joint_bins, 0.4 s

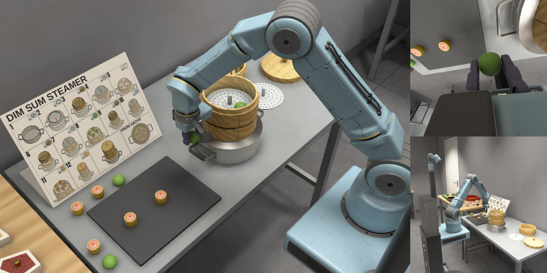R joints -22 38 0 101 -12 48 10, 546 196 171, 0 1 -100, -1 -100 -1, 37. Torso joints 535. Base. Camera -119 817 1085, 49 -51 -70, -72 -70 1

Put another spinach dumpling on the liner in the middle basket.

149 111 128 115 118 164 96 131 128 128 128 128
